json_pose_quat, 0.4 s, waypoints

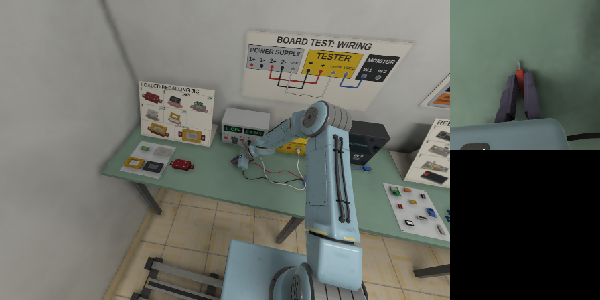R 579 261 15, 2 68 -74, 100 -3 0, 12. Base. Camera 16 200 748, 64 13 -76, 20 -98 0
{"arm": {"position": [0.579, 0.261, 0.015], "rotation": [0.253, -0.668, -0.650, -0.260], "gripper": 0.012}, "base": [0.000, 0.000, 0.000]}

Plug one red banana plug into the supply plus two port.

{"arm": {"position": [0.578, 0.261, 0.013], "gripper": 0.000}}
